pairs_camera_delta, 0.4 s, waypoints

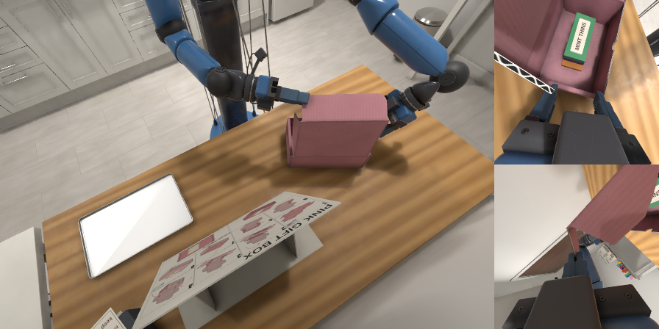R 146 -170 588, 98 21 -7, 7 -1 100, 3. L 388 -120 731, -50 43 75, -9 -89 45, 68. Base. Camera 692, -6 -48 -87

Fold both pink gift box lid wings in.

R: position x=+1 y=+6 z=+6 rotation rx=+1.8 ry=-0.4 rz=+0.7 grip=+20 | L: position x=+1 y=+4 z=+5 rotation rx=-0.6 ry=+0.4 rz=-0.1 grip=+1 | base forward=+0 left=+0 turn_left=+0.0
